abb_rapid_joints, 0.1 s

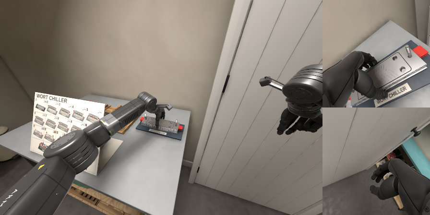R joints 140 64 -111 101 -110 108 -81, 508 -453 192, 0 0 -100, 28 -96 0, 13, tips 15 33 124, 24 61 125, 6 61 125, -10 40 66, -22 39 60. L joints 96 9 -72 52 62 -63 24, 732 13 50, -2 -4 -100, -94 33 0, 81, tips 15 1 125, 21 -95 125, 4 -95 125, -13 -95 122, -28 -95 107. Torso joints 142. Base. Head 1 18. Camera 208 -1 478, 85 1 -52, 1 -100 0
T_ROB_R: MoveAbsJ [139.9,64.4,-111.2,100.8,-109.6,108.2,-80.7], vmax, fine, tool0;
T_ROB_R: g_MoveTo 13.5;
T_ROB_R: Set_thumb [15.1,32.6,124.0];
T_ROB_R: Set_index [23.5,61.2,125.3];
T_ROB_R: Set_middle [6.4,61.0,124.8];
T_ROB_R: Set_ring [-9.7,40.4,65.8];
T_ROB_R: Set_little [-21.5,38.7,59.6];
T_ROB_L: MoveAbsJ [95.7,8.6,-72.4,51.7,62.0,-62.8,24.4], vmax, fine, tool0;
T_ROB_L: g_MoveTo 81.2;
T_ROB_L: Set_thumb [15.0,1.4,124.5];
T_ROB_L: Set_index [20.9,-94.8,125.3];
T_ROB_L: Set_middle [4.1,-94.9,125.1];
T_ROB_L: Set_ring [-12.6,-95.4,122.0];
T_ROB_L: Set_little [-28.1,-95.5,106.8];
Set_torso [142.1];
Set_base [0.0,0.0,0.0];
Set_head [0.6,18.3];

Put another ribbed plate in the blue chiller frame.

T_ROB_R: g_MoveTo 13.9;
T_ROB_R: Set_thumb [15.1,32.5,124.1];
T_ROB_R: Set_index [23.4,61.4,125.3];
T_ROB_R: Set_middle [6.3,61.0,124.9];
T_ROB_R: Set_ring [-9.7,40.4,65.9];
T_ROB_R: Set_little [-21.3,38.7,59.7];
T_ROB_L: g_MoveTo 83.3;
T_ROB_L: Set_thumb [15.0,1.9,124.5];
T_ROB_L: Set_index [20.9,-95.9,125.3];
T_ROB_L: Set_middle [4.1,-95.4,125.1];
T_ROB_L: Set_ring [-12.6,-96.7,121.9];
T_ROB_L: Set_little [-27.9,-98.0,105.7];
Set_base [0.0,0.1,0.0];
